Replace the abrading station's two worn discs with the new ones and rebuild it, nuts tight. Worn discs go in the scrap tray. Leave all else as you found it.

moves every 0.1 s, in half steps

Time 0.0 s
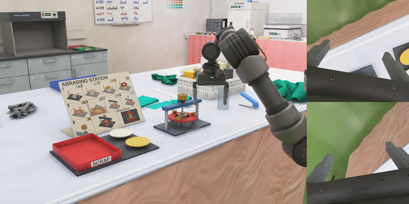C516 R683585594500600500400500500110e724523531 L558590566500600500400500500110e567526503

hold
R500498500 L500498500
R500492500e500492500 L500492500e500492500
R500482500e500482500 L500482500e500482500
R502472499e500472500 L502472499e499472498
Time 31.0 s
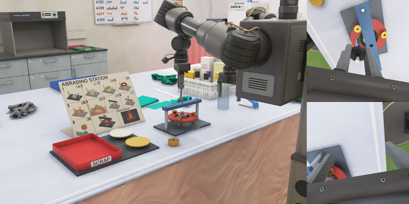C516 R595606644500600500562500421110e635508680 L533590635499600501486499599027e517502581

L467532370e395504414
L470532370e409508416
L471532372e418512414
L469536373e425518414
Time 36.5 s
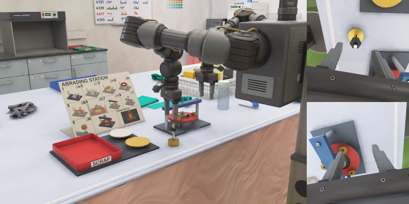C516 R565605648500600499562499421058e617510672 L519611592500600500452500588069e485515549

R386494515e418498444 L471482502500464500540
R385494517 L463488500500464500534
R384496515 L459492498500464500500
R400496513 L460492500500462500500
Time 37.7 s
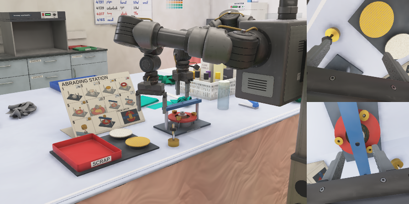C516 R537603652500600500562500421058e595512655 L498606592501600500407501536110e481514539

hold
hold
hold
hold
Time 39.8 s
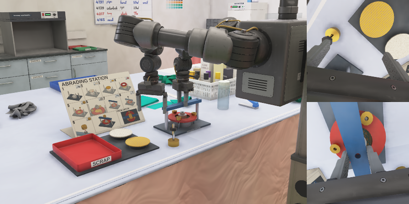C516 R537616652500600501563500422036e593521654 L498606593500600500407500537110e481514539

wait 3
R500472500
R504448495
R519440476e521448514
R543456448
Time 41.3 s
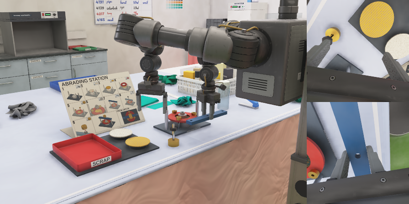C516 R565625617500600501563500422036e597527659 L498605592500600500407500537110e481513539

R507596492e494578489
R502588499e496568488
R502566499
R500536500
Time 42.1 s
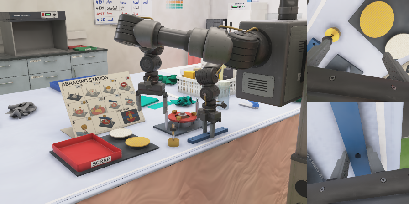C516 R566645616500600501562500422040e596542656 L498605593500600500407500537110e481513539

hold
hold
hold
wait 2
R500466500
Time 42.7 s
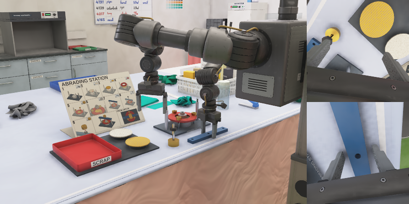C516 R566645616500600500563500422058e596542656 L498606593500600500407500537110e481513539

R500430500
R497400502
R493394508500500500492e505414514
R474414532e511424514
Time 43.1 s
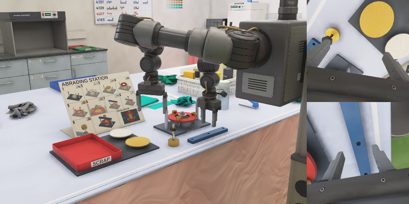C516 R565628617500600500563500422058e597529659 L498606593501600500407500537110e481513539

R451440562500500500500e513442510
R434468582
R430484590
R428494591
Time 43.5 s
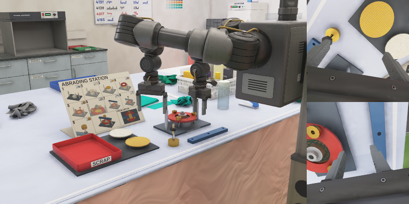C516 R554619631500600500563500422050e599521660 L498606593500600500407500537110e481513539

R427494592
R427494590
R431494584e469500468
R455496556
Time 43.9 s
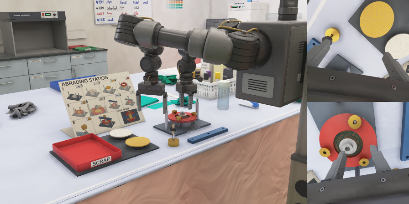C516 R541618647500600500562500422050e595522656 L498605593500600500407500537110e481513539

hold
R498502501
hold
hold
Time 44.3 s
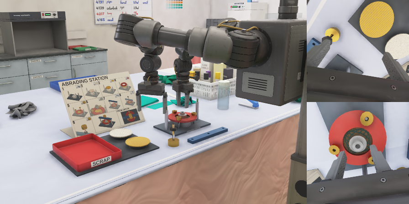C516 R537618652500600500563500422050e593522654 L498605593500600500407500537110e481513539

R500530500
R499554498
R499558498
R500536500
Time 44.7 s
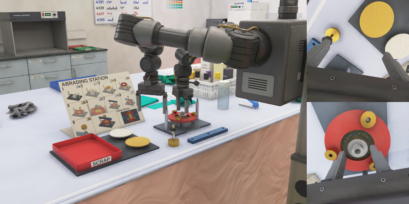C516 R537626652500600500563500422050e592528653 L498606593500600500407500537110e481513539

R500516500
hold
R500500500
R500500500500500500463
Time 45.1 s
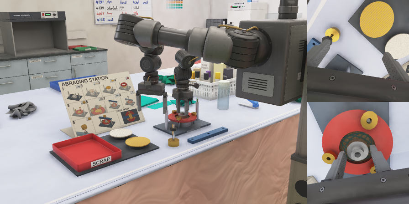C516 R537628652500600500563500422050e592529653 L498605592500600500407500537110e481513539

hold
hold
hold
hold
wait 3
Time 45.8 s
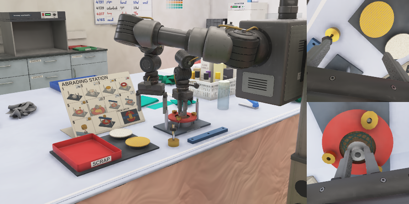C516 R537628652500600500563500422025e592529653 L498606593500600500407500537110e481513539

R500476500
R504452499
R517432500
R541434494
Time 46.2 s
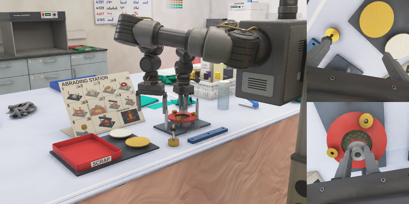C516 R539619652500600501562501422025e594524655 L498606593501600500407501537110e481513539

R574460492e562456559
R606494488e577478570
R623516487e580498567
R626520485e581502562
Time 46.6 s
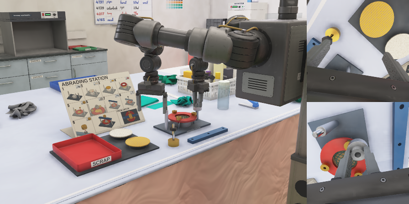C516 R560617650499600501563501422025e608518668 L498605593501600500407500537110e481513539

R625524483
R618530484
R589554488
R551576494
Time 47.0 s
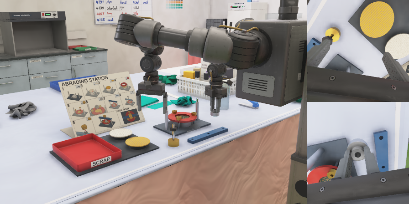C516 R580626647500600500563500422025e621522677 L498605592500600500407500537110e481513539

R522584499
R507574500e495550496
R500552497
R500532497501500502500
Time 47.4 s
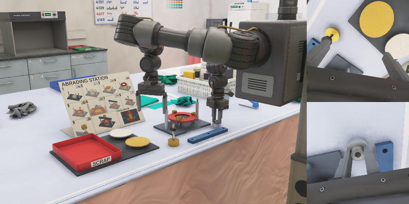C516 R582639647500600500563500422025e621533676 L498606593501600500407500537110e481513539

R500512500
R501506502500500500525
R501502502
R500502500500500500500
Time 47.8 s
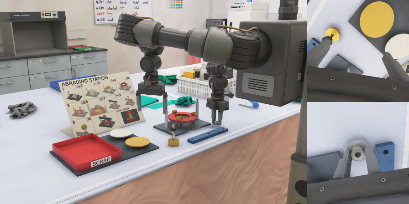C516 R582640647500600500563500422028e621535676 L498605592500600500407500537110e481513539

hold
hold
hold
hold
hold
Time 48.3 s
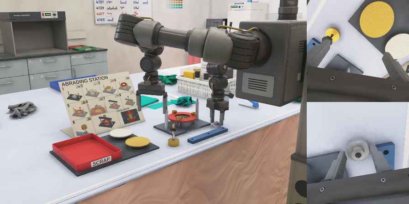C516 R582641647500600500562500422050e621535676 L498606593500600500407500537110e481513539

R500460500500506500500
R497422502500514500490
R479402508500538500500
R458412514500562500500e491440494
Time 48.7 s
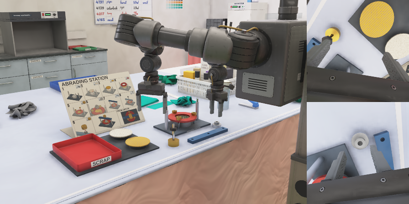C516 R579626648500600500548501412043e622527677 L498605593500600500407500537110e481513539

R422442523500574500500
R394478532500572500500
R378500537499570498500
R377506540500568500500
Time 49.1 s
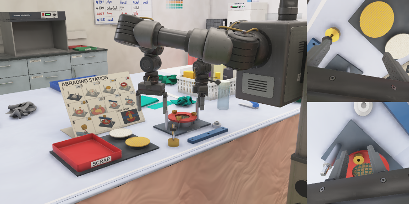C516 R562621653500600500505500400040e613524672 L498605593500600500407500537110e481513539

R377504540500568500500
R382504539503566500500e403524418
R397504533503558500500e407516410
R415504526503548500500e421514404
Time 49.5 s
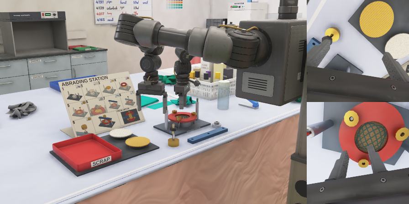C516 R537622661501600500457500410040e594529656 L498606593500600500407500537110e481513539

R426504525501542502500e423530400
R444500519501528502500e444526415
R472498509502512503500e475518456
Re497506492
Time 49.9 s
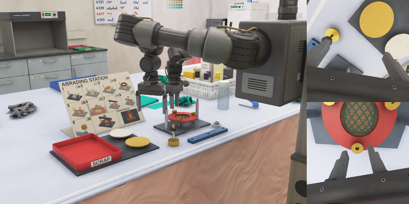C516 R528622664501600500443500418040e583534640 L498606592501600500407500537110e481513539

hold
hold
hold
R498522501499504498500e493516488
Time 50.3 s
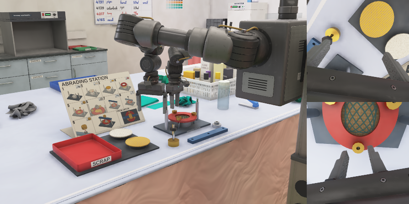C516 R528622664500600500443500418040e583534641 L498606593500600500407500537110e481513539

R500544500499508498500e490538477
R502546499e493542478
R500530500e498528487
R498514501e498514491
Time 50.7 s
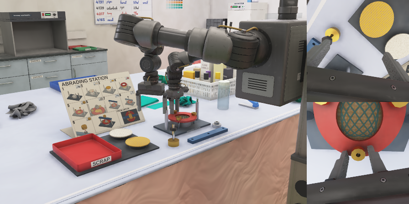C516 R528630665501600500440500420040e582540637 L498606593500600500407500537110e481513539

Re501506494
hold
hold
hold
R500500500500500500474
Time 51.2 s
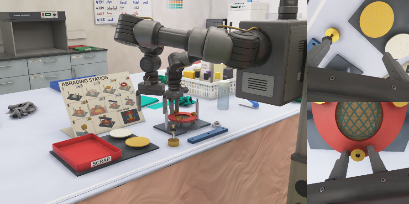C516 R528630664501600500440500420040e582541636 L498606593500600500407500537110e481513539

hold
hold
hold
hold
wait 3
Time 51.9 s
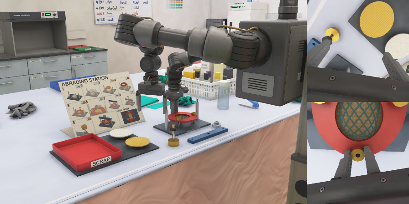C516 R527630664501600500440500420026e582541636 L498606593500600500407500537110e481513539

R500500500500452500500
R500500500500404500500
R502500499500376500500e507472520
R503500500500372500500e503488510
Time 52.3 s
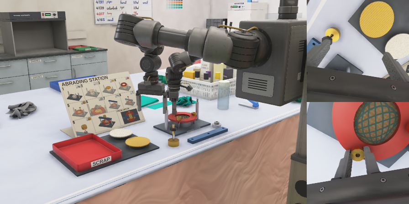C516 R527630664500600500488500401025e583538639 L498605593500600500407500537110e481513539

R503500500500372500500e502498506
R503500500500372500500e502500503
R503500500500374500500e502500503
R501500502500374500500e500502500
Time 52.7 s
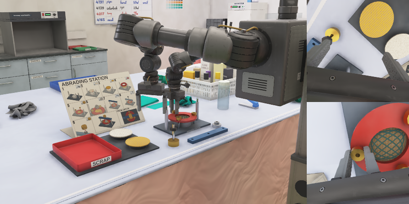C516 R527630664500600500577500436025e583537640 L498606592501600500407500537110e481513539

R501498502500376500500e501500502
R501498502500374500500e501500502
R501498502500374500500e501500502
R501498502500376500500e498500501
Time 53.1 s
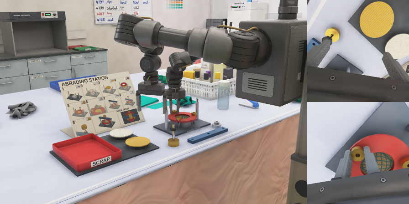C516 R528630664500600500600500507025e583537640 L498606592501600500407500537110e481513539

R500498503500376500500e500498500
R500498503500374500500e498496501
R500498503500374500500e499502498
R500498503500374500500e499502498
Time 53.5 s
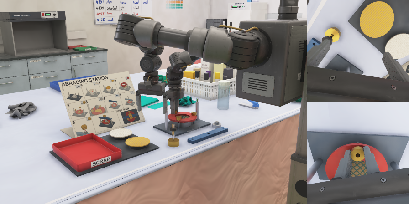C516 R528630664500600500549500587025e583537640 L498605592500600500407500537110e481513539

R498498501500376500500e500500497
R498498501500376500500e500498497
R498498501500372500500e500498497
R498498501500372500500e500498497
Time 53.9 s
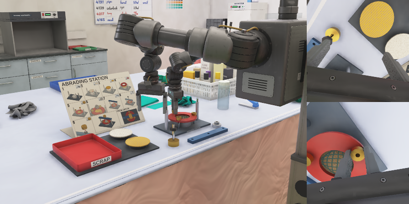C516 R528630664500600500465500594025e583537640 L498605593500600500407500537110e481513539

R500498500500374500500e499500498
R500498500500372500500e499500498
R499498498500376500500
R499498498500382500500
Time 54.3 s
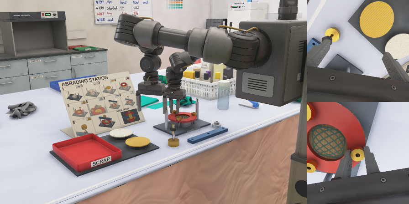C516 R528630665500600500410500544025e583536640 L498606593501600500407500537110e481513539

R499498498500422500500
R500498500500466500512
hold
hold
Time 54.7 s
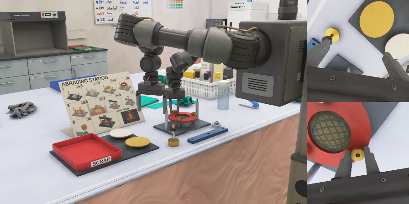C516 R528630665500600500400500510025e583533641 L498606593501600500407500537110e481513539

hold
hold
hold
R502500499500508500500
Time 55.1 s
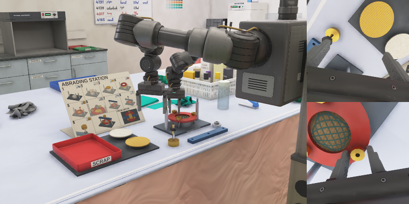C516 R527630665500600500401500510037e583533641 L498605593500600500407500537110e481513539

R502502499500548500500
R500502500500594500500
R500500500500620500500e495538484
R500498500500626500500
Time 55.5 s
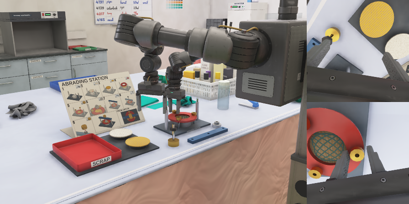C516 R527630665500600500427500568037e583538639 L498605593500600500407500537110e481513539

R502500499500624500500
R502500499500624500500e494522482
R502500499500624500500e498510491
R500500500502624499500e499500496
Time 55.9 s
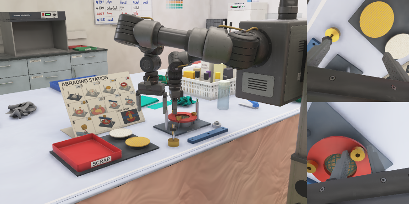C516 R528630664499600500494500600037e582542636 L498606592500600500407500537110e481513539

R500500500502626499500e496500495
R500500500500624500500e500500500
R500500500500626500500e501496504
R500500500500624500500e501498502
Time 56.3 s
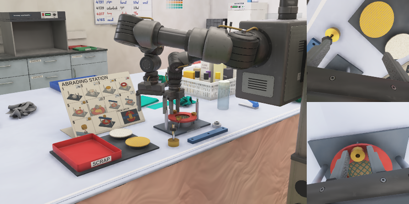C516 R528630664500600500579500561037e582542636 L498606593501600500407500537110e481513539

R500498500500624500500e499500498
R500498500500626500500e499502496
R500500500500624500500e499500498
R500500500500626500500e501498502
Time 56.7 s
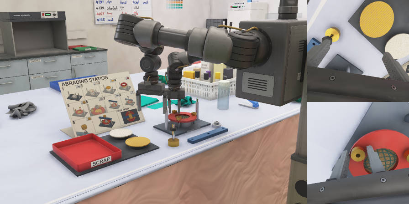C516 R527630664500600500598500478037e581542635 L498605593500600500407500537110e481513539

R503500500500624500500e501500502 L500500500
R501500502500624500500e500500500
R500500500500626500500e499502498
R499500498500626500500e500498500
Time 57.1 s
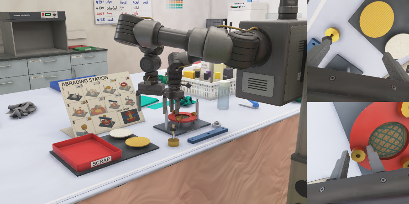C516 R528630665500600500546500411037e582542635 L498606593500600500407500537110e481513539

R500498500500626500500e498498501
R503498500500626500500e500498503
R503500500500626500500e500502500
R500500500500618500500e500502497
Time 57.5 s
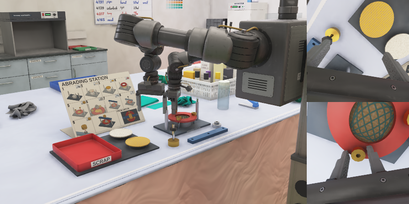C516 R528630665500600500472500404037e582542636 L498606593500600500407500537110e481513539

R499500498500578500500
hold
hold
R501500502500500500500
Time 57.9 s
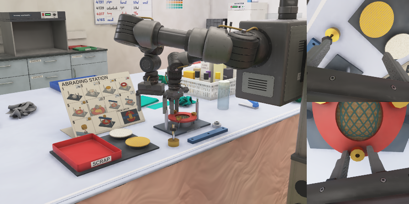C516 R527630664500600500441500419037e581543635 L498606593501600500407500537110e481513539

hold
hold
R500500500500500500477
hold
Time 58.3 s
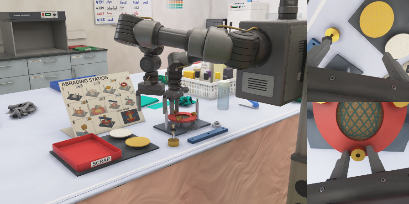C516 R528630665500600500441500419037e581543635 L498605593500600500407500537110e481513539

hold
hold
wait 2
R500500500500474500500
R500500500500426500500
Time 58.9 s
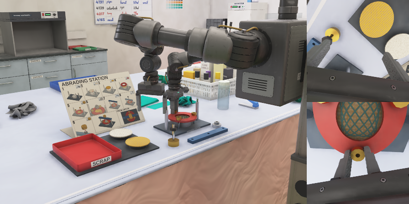C516 R527630664500600500445500416027e581543635 L498605592500600500407500537110e481513539

R500498500498390501500
R501500502498376501500
R501500502500374500500e505480514
R501500502500376500500e502494503
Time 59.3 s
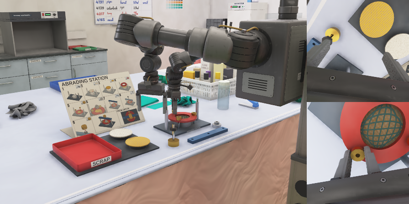C516 R527630664500600500512500401027e583537640 L498605592500600500407500537110e481513539

R501498502500376500500e500502500
R501498502500376500500e500500500
R501498502500374500500e497500500
R501498502500374500500e499500498
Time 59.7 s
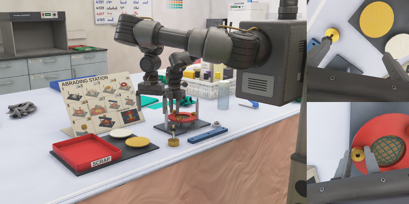C516 R528630664500600500589500455027e583537640 L498606592501600500407500537110e481513539

R501498502500374500500e499500498
R501498502500374500500e500498500
R500498503500376500500e502498499
R500498503500374500500e499500498
